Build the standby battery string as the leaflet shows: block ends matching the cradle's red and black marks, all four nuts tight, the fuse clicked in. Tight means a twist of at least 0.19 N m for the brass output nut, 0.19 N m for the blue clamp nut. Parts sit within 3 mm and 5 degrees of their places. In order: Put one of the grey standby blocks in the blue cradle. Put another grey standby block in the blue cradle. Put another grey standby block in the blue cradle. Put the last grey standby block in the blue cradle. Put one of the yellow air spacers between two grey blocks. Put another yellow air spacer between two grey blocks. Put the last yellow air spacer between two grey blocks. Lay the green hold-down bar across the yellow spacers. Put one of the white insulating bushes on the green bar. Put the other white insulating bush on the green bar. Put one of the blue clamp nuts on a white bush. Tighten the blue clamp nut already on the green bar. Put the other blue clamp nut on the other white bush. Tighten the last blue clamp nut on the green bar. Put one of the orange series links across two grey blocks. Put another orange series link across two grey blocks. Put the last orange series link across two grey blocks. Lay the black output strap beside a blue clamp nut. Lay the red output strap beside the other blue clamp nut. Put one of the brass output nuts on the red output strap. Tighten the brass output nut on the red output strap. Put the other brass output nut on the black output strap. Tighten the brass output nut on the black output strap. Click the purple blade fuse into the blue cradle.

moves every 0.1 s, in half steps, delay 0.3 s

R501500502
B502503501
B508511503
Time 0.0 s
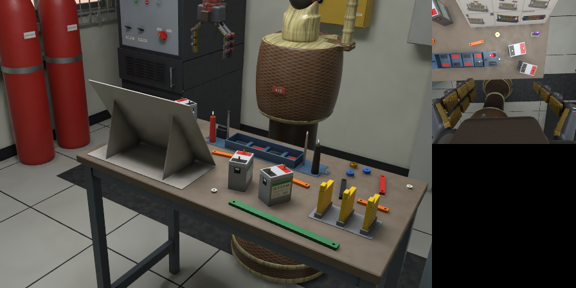C525 R497604658501600500417501555132e557464709

R504502499 B515521506
B521531509
B527539511
R503502497 B532545513
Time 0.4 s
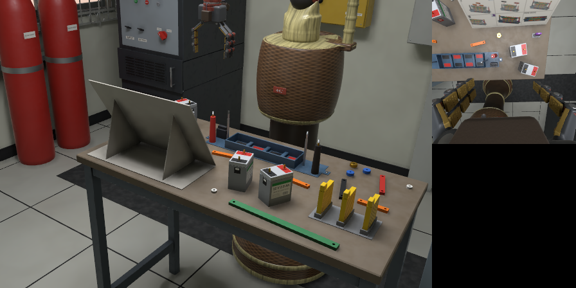C525 R500603653501600499416501555132e559464703

B534549514
B534550514
B533548514
B530543513
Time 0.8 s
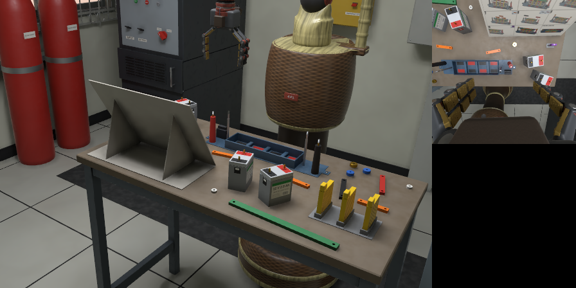C525 R512604626501600500414501551132e569464680

B526537510
B520529509
B513520507
B506510504
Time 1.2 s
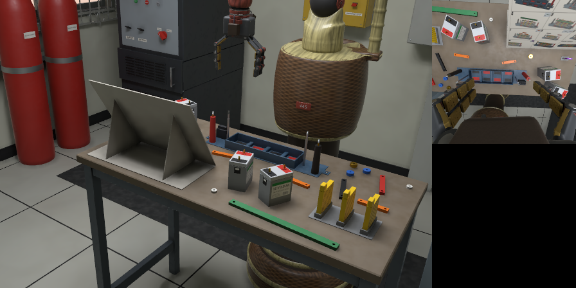C525 R523605601502600500413501548132e582463659

hold
hold
hold
hold
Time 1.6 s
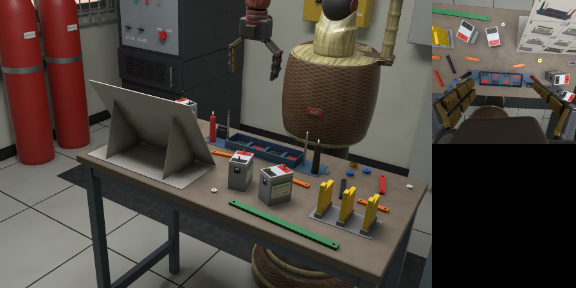C525 R530604595500600500412500547132e587461656

hold
hold
hold
hold
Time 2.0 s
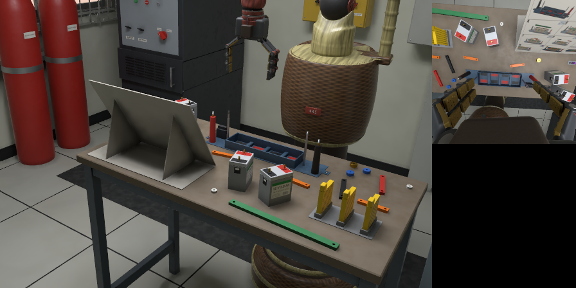C525 R529604595501600500412501547132e586462655

R501496489500490500470
R499488473500478500500
R496480455501454502500
R495476443501432502500
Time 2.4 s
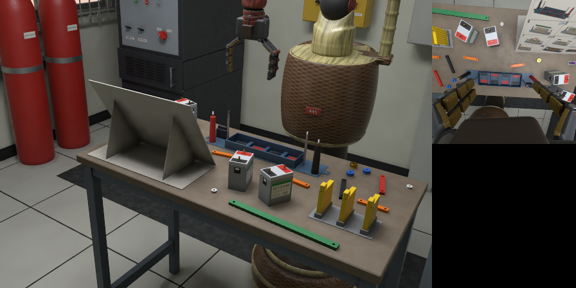C525 R529604595501600500410501545132e586462655

R496472439501416502500
R494472441500406500500
R495474443500402500500
R495474443500402500500
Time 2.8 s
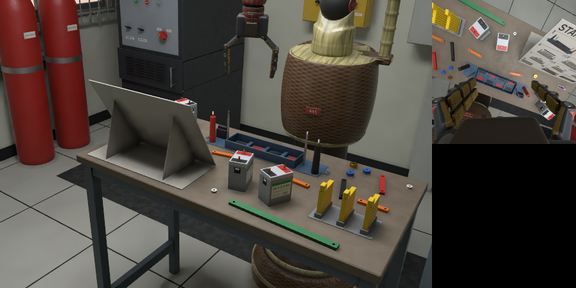C525 R527599583500600501400500498118e586463650

R494474439498404501500
R493472438498408501500
R494472439500422500500
R494472441500442500500
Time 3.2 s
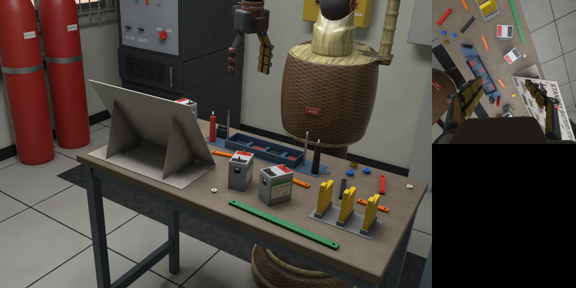C525 R525593570500600500428500431102e584465644

R496480455498468501500
R501488473
R503492489
hold
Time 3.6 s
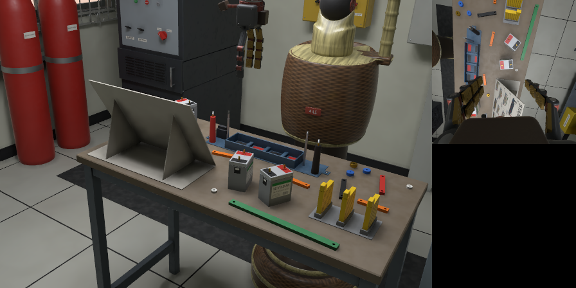C525 R523588557500600500465500406102e582468638

hold
hold
hold
hold
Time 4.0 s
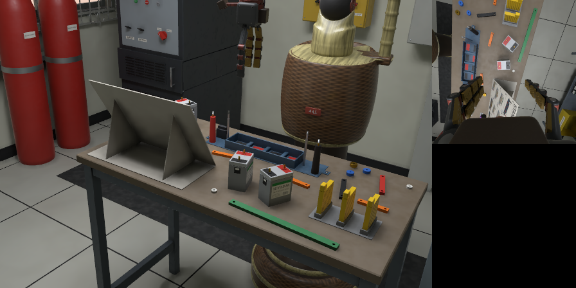C525 R523587556500600500465500406102e582468637

hold
R507498502
R507498504
hold
hold
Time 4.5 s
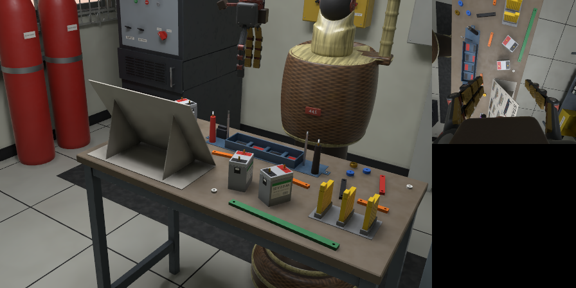C525 R523587556500600500465500406102e582468637

hold
hold
R504504501
R504512501e475544461
R505524503e475556463
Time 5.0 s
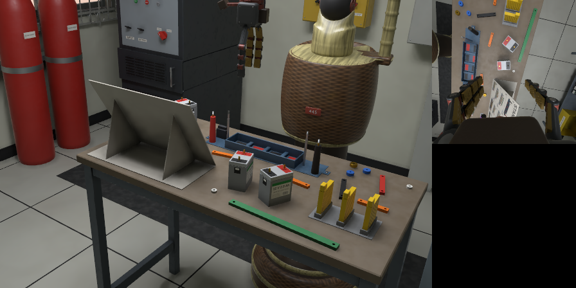C525 R523587556500600500465499406102e582468637

R505532503e475566463
R502538501e475570461
R502546501e474574459
R502550501e474574459
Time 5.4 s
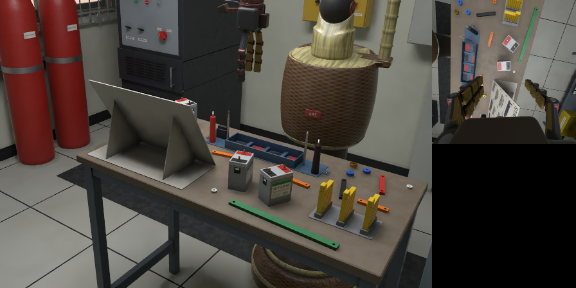C525 R524592556500600500465500406102e582473637

R504544501e475572461
R505538503e478568465
R505534503e478568465
R503536503e476568465
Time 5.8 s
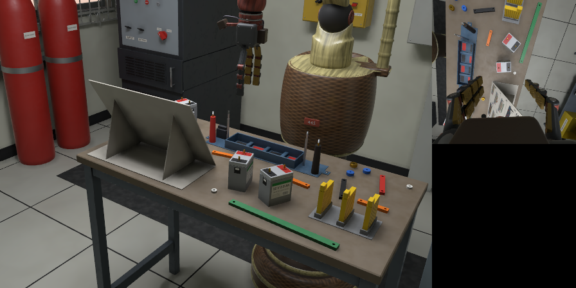C525 R523603556500600500465500406102e582482636

R502536501e475568463
R502536501e475568463
R504536501e478568465
R504536501e478568465
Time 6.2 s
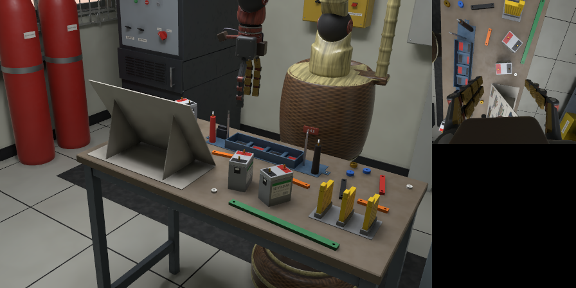C525 R523611556500600500465500406102e582491637

R504534501e478566465
R503534503e478566465
R503540503e476568465
R502540501e478568465
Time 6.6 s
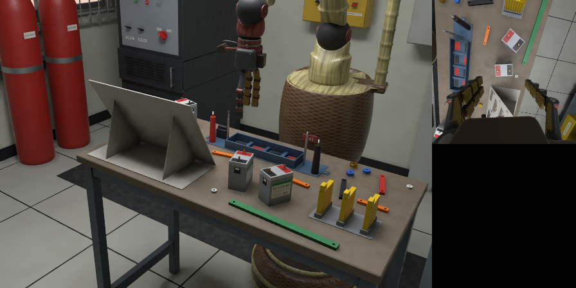C525 R524619556500600500465500406102e582499636

R504536501e478566465
R504532501e478564466
R503534503e478566466
R502536501e478568466
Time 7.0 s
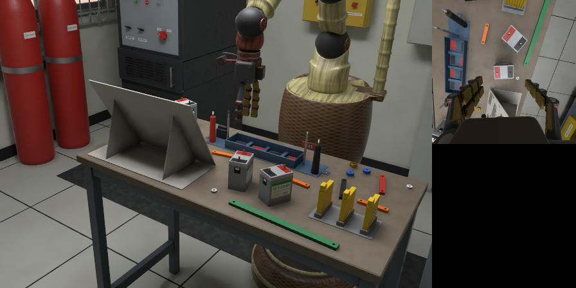C525 R524628556500600500465500406102e582507636

R502538501e478568465
R502538501e478566465
R502536501e478564466
R504534501e478564466
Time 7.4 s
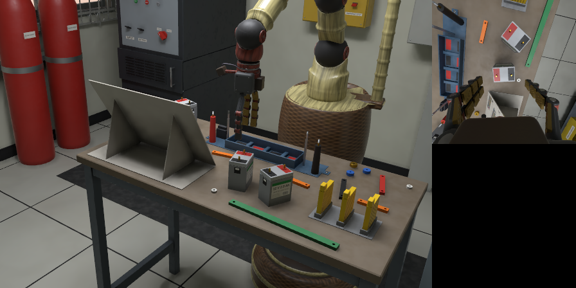C525 R524636556500600500465500406102e582516636

R505534503e478564466
R503530503e479562468
R502522501e481558470
R502512501e481548470
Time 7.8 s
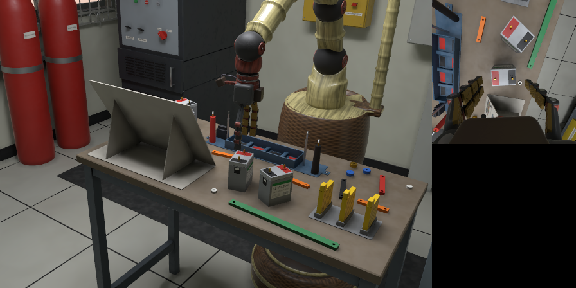C525 R524644556500600500465500406102e582524636

Re479534468
hold
R504500501
hold
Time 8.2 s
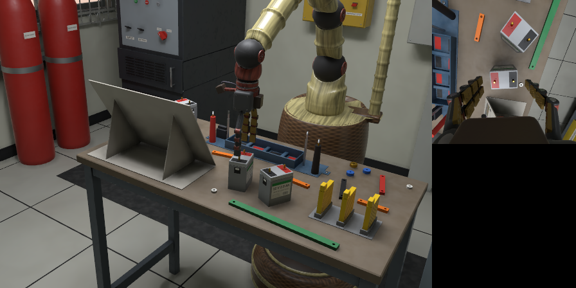C525 R523647556500600499465499406102e582528637

hold
R501512504
R501524504502500499500
R501540504
